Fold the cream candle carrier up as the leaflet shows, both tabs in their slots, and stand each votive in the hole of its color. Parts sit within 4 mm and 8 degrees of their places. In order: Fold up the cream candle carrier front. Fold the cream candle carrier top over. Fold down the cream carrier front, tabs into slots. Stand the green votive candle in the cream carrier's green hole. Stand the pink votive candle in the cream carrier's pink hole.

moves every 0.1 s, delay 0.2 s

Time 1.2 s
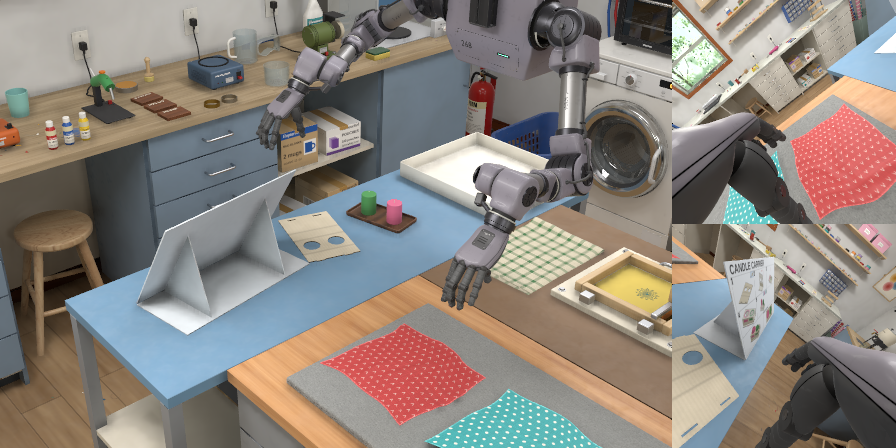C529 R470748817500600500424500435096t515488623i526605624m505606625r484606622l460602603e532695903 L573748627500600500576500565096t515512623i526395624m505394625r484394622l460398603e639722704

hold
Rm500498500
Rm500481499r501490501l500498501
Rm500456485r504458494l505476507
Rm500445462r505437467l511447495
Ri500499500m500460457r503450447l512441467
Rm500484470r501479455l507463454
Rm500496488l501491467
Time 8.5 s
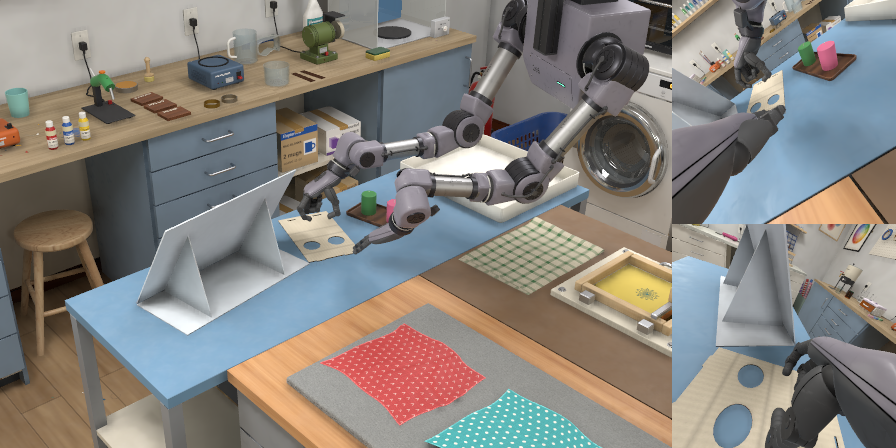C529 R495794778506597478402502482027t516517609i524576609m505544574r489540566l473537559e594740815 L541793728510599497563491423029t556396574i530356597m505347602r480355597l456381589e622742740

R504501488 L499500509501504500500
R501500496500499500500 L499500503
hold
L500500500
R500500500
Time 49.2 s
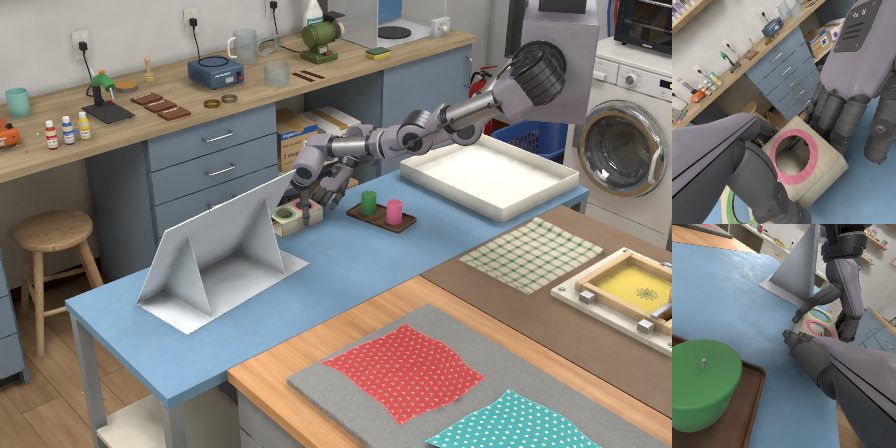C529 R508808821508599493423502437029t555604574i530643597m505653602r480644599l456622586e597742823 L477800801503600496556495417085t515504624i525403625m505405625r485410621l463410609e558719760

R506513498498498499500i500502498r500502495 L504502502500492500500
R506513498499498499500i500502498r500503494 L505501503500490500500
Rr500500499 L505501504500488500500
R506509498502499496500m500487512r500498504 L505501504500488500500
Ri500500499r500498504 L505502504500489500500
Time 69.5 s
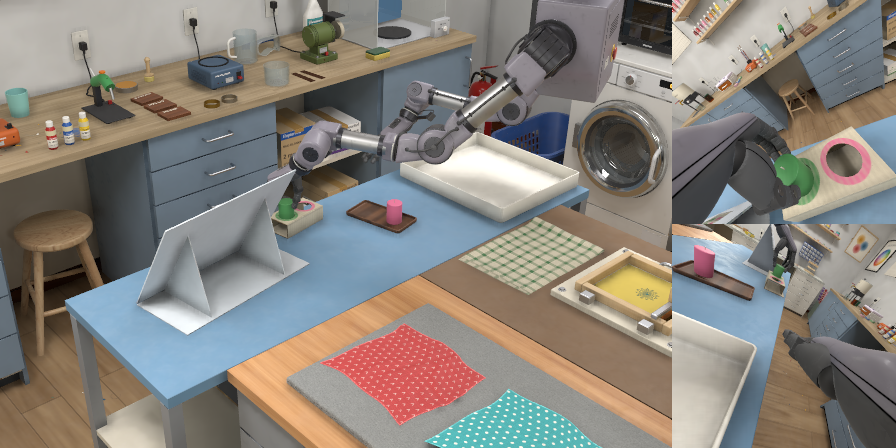C529 R554801894504599488411498454028t555604574i530641600m505653601r480645598l456622586e641747873 L471785791500600499585500448037t514479624i523427625m505427626r488434622l468433610e570731770

L500506500
L500506500
L500505500
L500505500
L500505500
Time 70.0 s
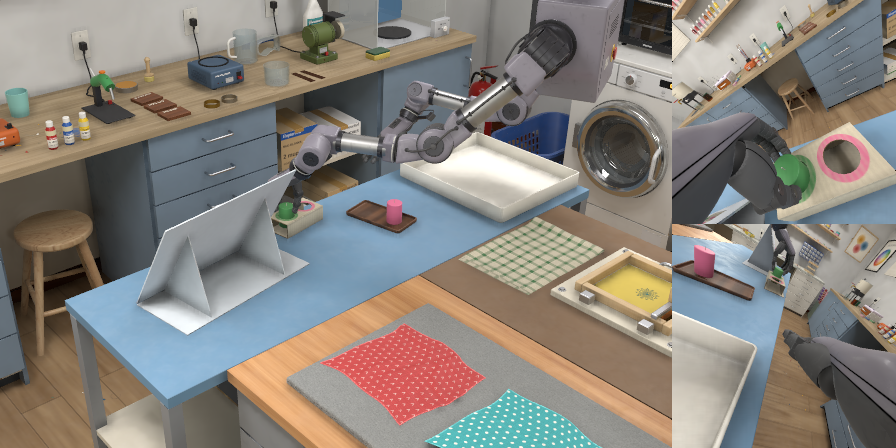C529 R554801894504599488411498454028t555604574i530641600m505653601r480645598l456622586e641747873 L470788791500600499585500448037t515480625i523427625m505428625r488434622l468433610e570731771

L500505500
L500505500
L500505500
L500505500
L500500500
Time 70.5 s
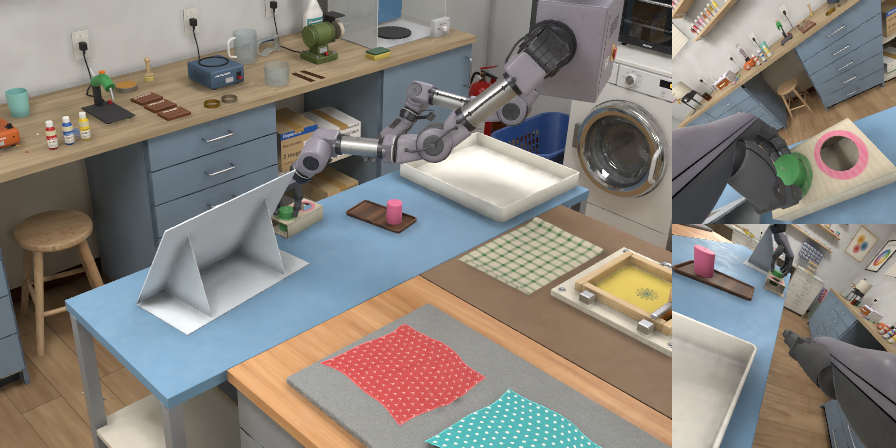C529 R554801894504599488411498454028t555604574i530641600m505653601r480645598l456622586e641747873 L470791791500600499585500448037t515480625i523427625m505428625r488434622l468433610e570730772

L501499500
hold
hold
hold
hold
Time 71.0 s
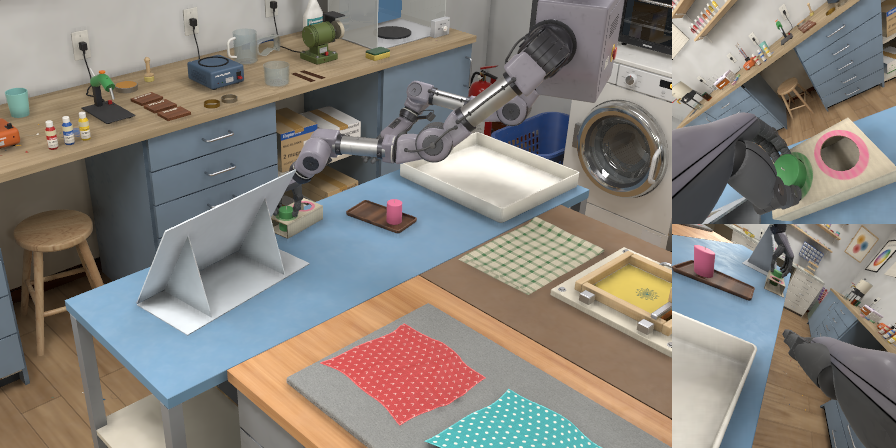C529 R554801894504599488411498454029t555604574i530641600m505653601r480645598l456622586e641747874 L470790791500600499585500448037t515480625i523428625m505428625r488434622l468433610e570730772

Lt501488498i500504499m500505499
Lt500496500i500502500m500502500
L500500500500499500500t500501500i500499500m500500499
Lm500499500r500499500l500499500
L500499500t500501500i500499500r500498500l500498500
L500496500i500499500m500499500r500498500
L500490500t500503500i500497500m500497500r500496500l499496500
L500484500t500506500i501494500m500494500r499492500l498492500
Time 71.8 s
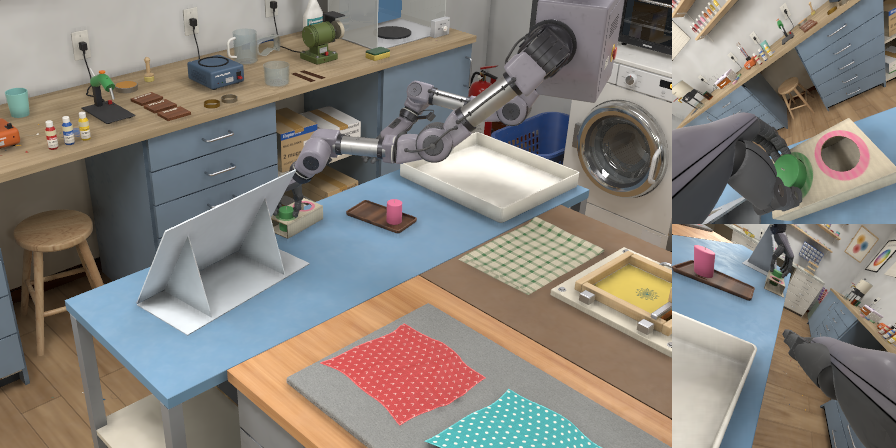C529 R554801894504599488411498454029t555604574i530641600m505653601r480645598l456622586e641747874 L470790791500600499586500449041t515482625i523426625m505426625r487432622l467432609e570731771

L500475500t500508499i501491500m500491500r499487500l497487500
L501468501500501500500t500509499i501490500m500489500r499486500l497485500
L506467507501505503500t500510500i501490500m500489500r499486500l497488499
L514470514502510506500t501510500i501490500m500489500r499487500l498492499
L530475520502515507500t501509500i501491500m500490500r499489500l499493498
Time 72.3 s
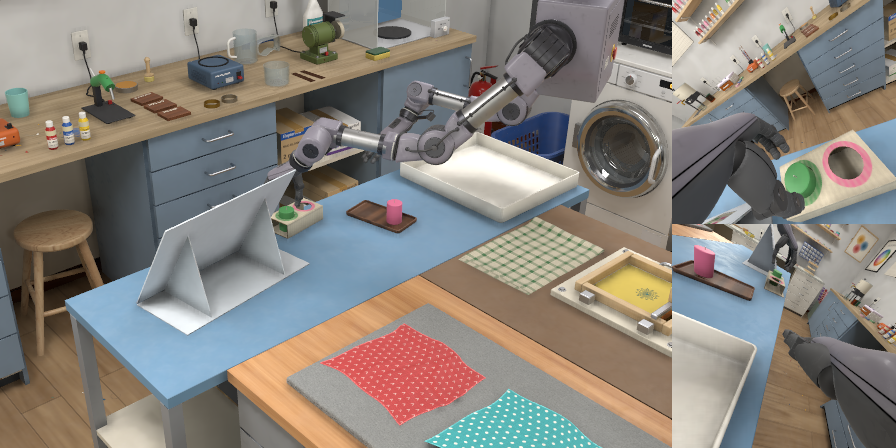C529 R554801894504599488411498454029t555604574i530641600m505653601r480645598l456622586e641747874 L471778792499600499585501448062t514492624i524415626m505415625r486417622l464414610e572732769

L544477522502518506500m500495500l499495498
L554486519501519505500t500503500
L559495515500518503500
L560504510499516500500
L561508506499516498500
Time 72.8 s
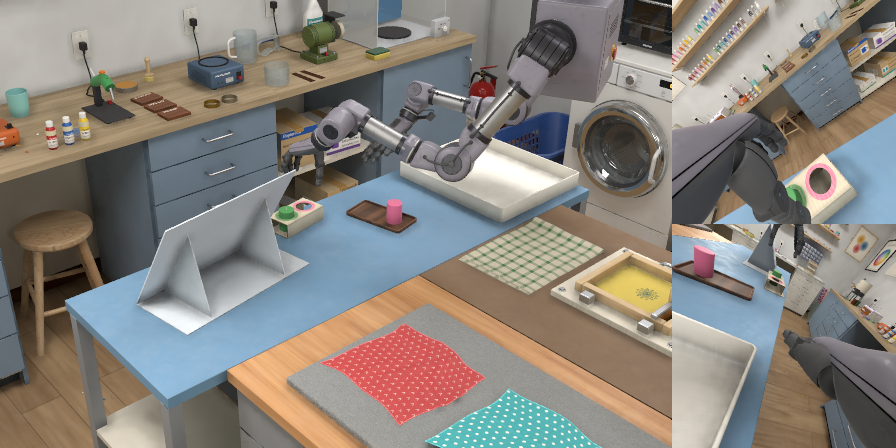C529 R554801894504599488411498454029t555604574i530641600m505653601r480645598l456622586e641747874 L490767802488599503566511426083t515502624i525404626m505404625r485404622l462408608e588744761

L561511502498515497500
L560512499498514496500
L560514498498513495500
L559514496498512494500
L553513496498511494500
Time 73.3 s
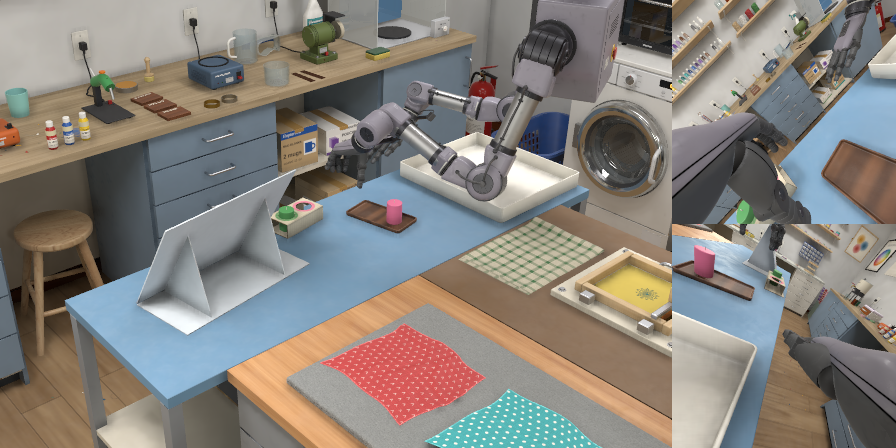C529 R554801895504599488411498454029t555604574i530641600m505653601r480645598l456622586e641747874 L522771804491600503545507411083t515502624i525404626m505404625r485404622l463408608e607751751

L544510496499509495500
L533508496499507496500
L523506497499504497500
L512503498499502498500
hold
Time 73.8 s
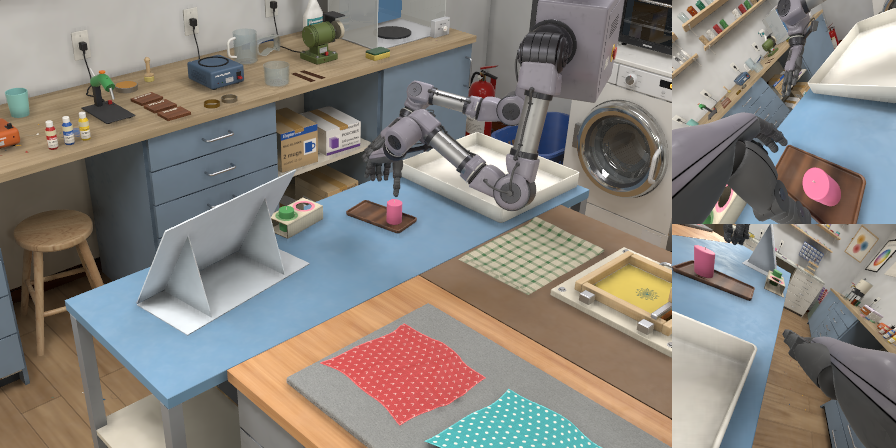C529 R554801894504599488411498454029t555604574i530641600m505653601r480645598l456622586e641747874 L545776801499600501530501405083t515502624i525404626m505404625r485404622l463408608e621753745

L500500500
hold
hold
hold
hold
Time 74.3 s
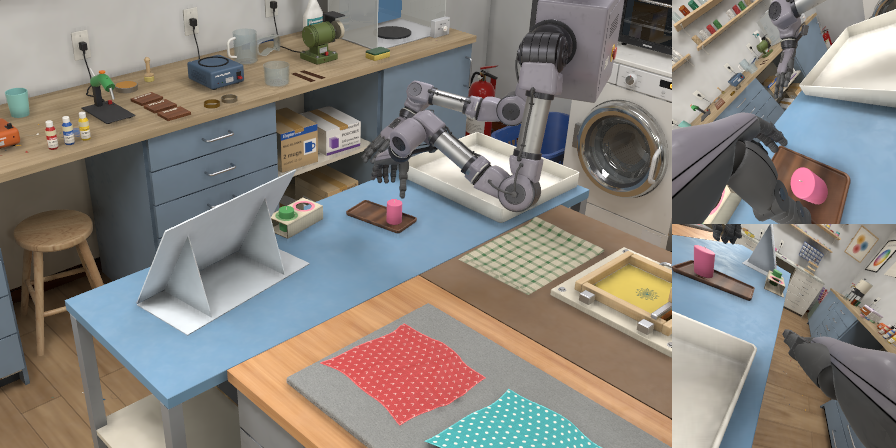C529 R554801894504599488411498454029t555604574i530641600m505653601r480645598l456622586e641747874 L547777801500600500529500404083t515502624i525404626m505404625r485404622l463408608e621753744

L500504499t500497500i500503500m500504500r500503500l501504501
L500509499t500493500i499506500m500507500r501506500l502508501
L500514499t500491500i499509500m500510500r501509500l502509501
L500517499500501500500t500490500i499510500m500510500r501510500l502509499
L500518499t500489500i499510500m500511500r501511500l502509499
Ri500502497 L500517500t500489500i499510500m500511500r501511500l502509500
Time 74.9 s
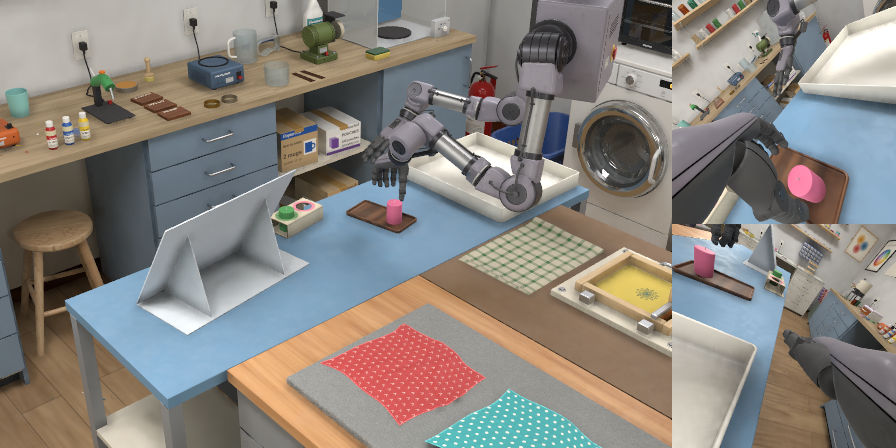C529 R554801894504599488411498454029t555604574i530642599m505653601r480645598l456622586e641747873 L547781801500600500529500404067t515495625i524412626m505413625r486412622l465418610e623753745

L500515501t500490500i499511500m500511500r501511500l501505500
L500513500t500490500i499511500m500505500r501510500l501504500
L500510500t500492500i500505500m500505500r500505500
L500507500t500501500m500501500r500505500l501503500
L500504500t500495499i500504499m500503499r500504500l501503500
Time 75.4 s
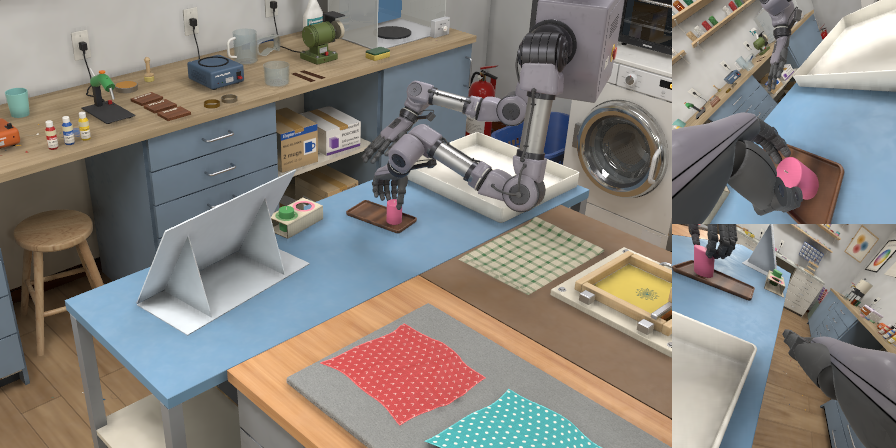C529 R554801894504599488411498454029t555604574i530641600m505653601r480645598l456622586e641747873 L547789801500600500529500404039t515481625i523427626m505426625r487429622l467429609e625754747

Lt501489498i499507499m500503499
Lt501485497i499507498m500504499
hold
Lt501485497i499510498m500506499r500502500l500502500
hold
L500499500
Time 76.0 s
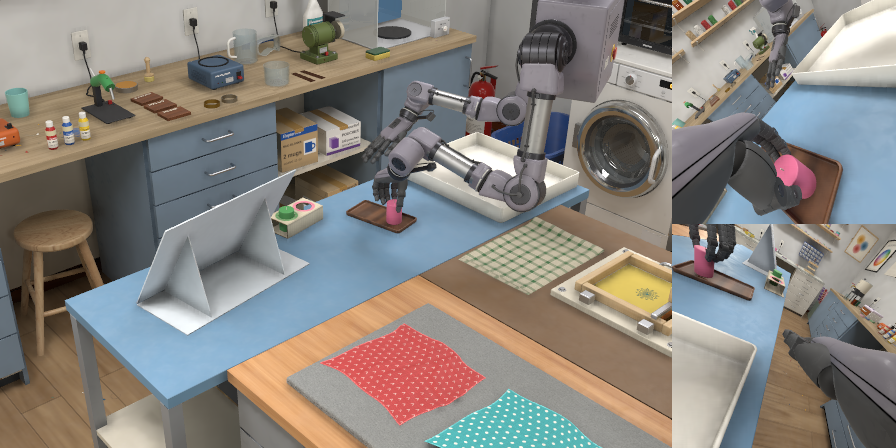C529 R554801894504599488411498454029t555604574i530641600m505653601r480645598l456622586e641747874 L547790801500600500529500404037t515480624i523428625m505427625r488434622l468434609e625754747

L500494500
L500486500
L497474500
L491467500
L477465501500499500500
L463468502500498500500
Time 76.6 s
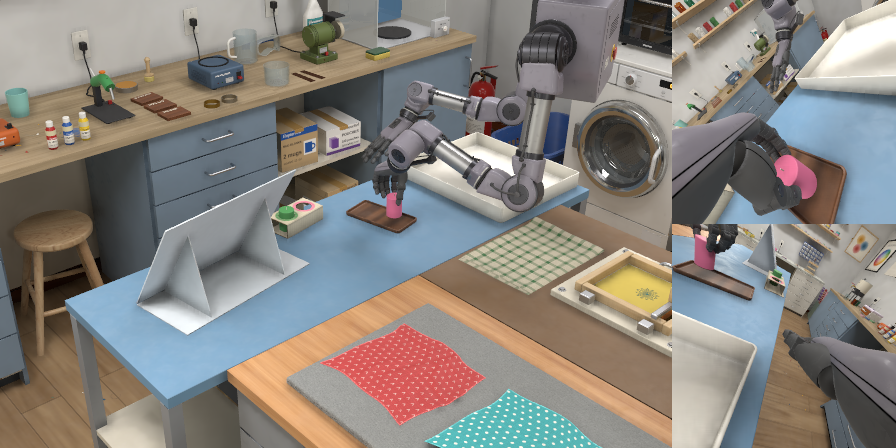C529 R554801894504599488411498454029t555604574i530641600m505653601r480645598l456622586e641747874 L546781801500600500529500404037t515480624i523428626m505427626r488435622l468434609e621753745

L452478504501497499500
L446487504
L445495504500497500500
L444499504
L445502504500497501500
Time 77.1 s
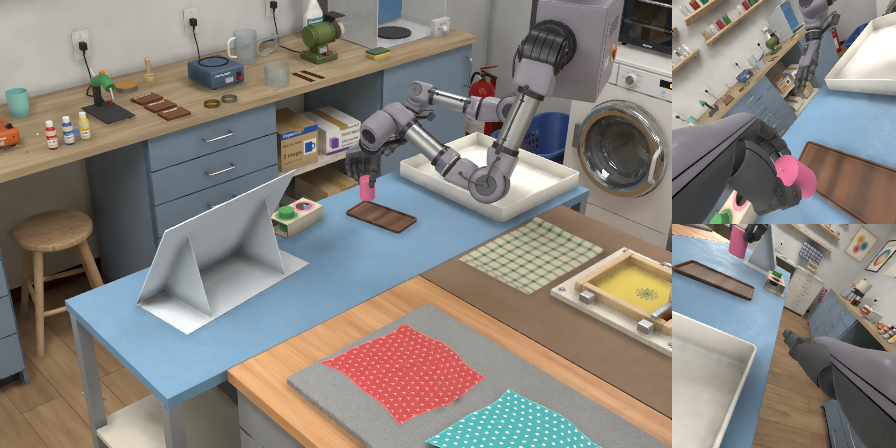C529 R554801894504599488411498454029t555604574i530641600m505653601r480645598l456622586e641747873 L522771802501600501533500405037t515480624i523428626m505427626r488435622l468434609e598748751

L444503504500497501500
L447505504
L450508504499498501500
L457509503499498501500
L466510503500498501500
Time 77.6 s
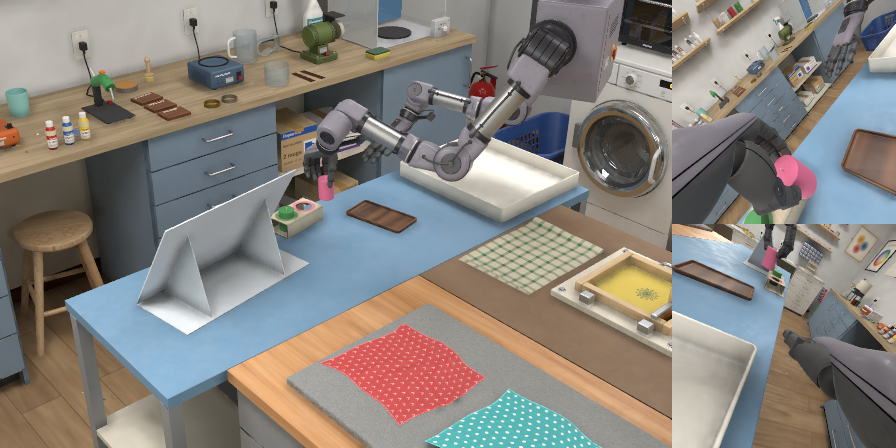C529 R554801894504599488411498454029t555604574i530641600m505653601r480645598l456622586e641747873 L493773804501600501537500407037t515480624i523428626m505427626r488435622l468434609e577737765

L477511501
L487510501
L495507500
hold
hold
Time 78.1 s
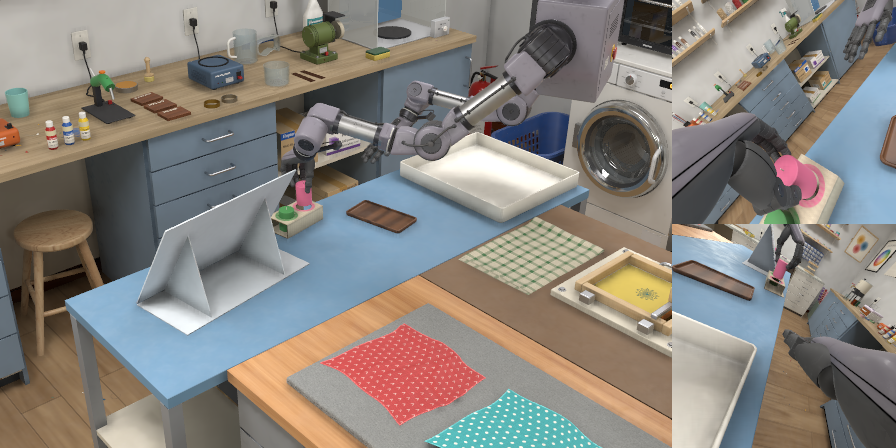C529 R554801894504599488411498454029t555604574i530641600m505653601r480645598l456622586e641747873 L482778805501600501538500408037t515480624i523428626m505427626r488435622l468434609e568729771

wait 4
L500500501
L500501502
L501503502
L501505501
L500506500
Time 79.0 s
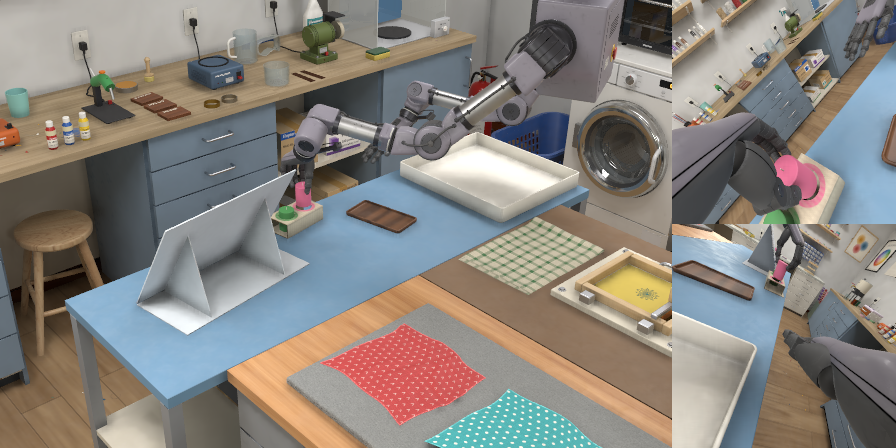C529 R554801894504599488411498454029t555604574i530641600m505653601r480645598l456622586e641747874 L482778805500600501538500408037t515480624i523428626m505427626r488435622l468434609e568729772

L500505500
L500504500
L500505500
L500506500
L500505500
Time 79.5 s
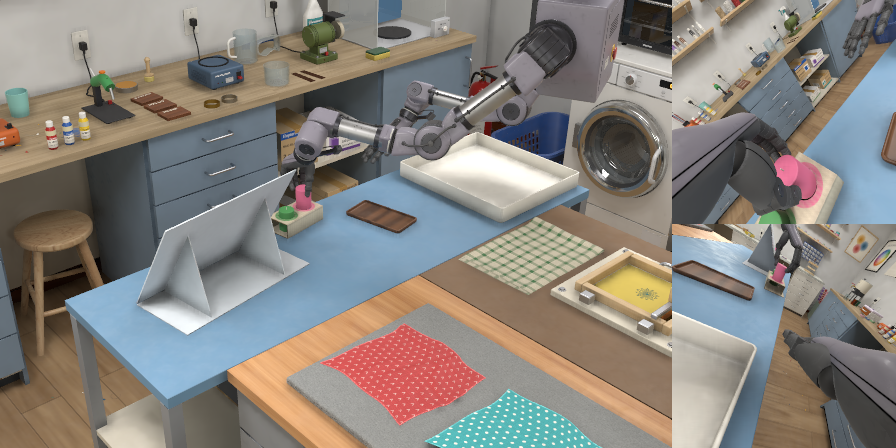C529 R554801894504599488411498454029t555604574i530641600m505653601r480645598l456622586e641747874 L482781805500600501538500408037t515480624i523428626m505427626r488435622l468434609e568729772

L500505500
L500505500
L500505500t502485497i499509498m500507498
L500505500
L500505500
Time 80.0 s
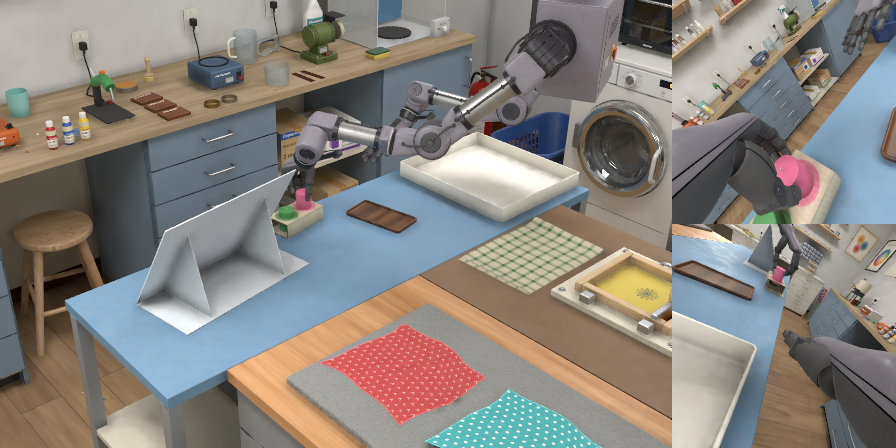C529 R554801894504599488411498454029t555604574i530641600m505653601r480645598l456622586e641747874 L482784805500600501538501408037t515480624i523428626m505427626r488435622l468434609e568729772

L500505500
L500506500
L499506500
L499505500
L500505500
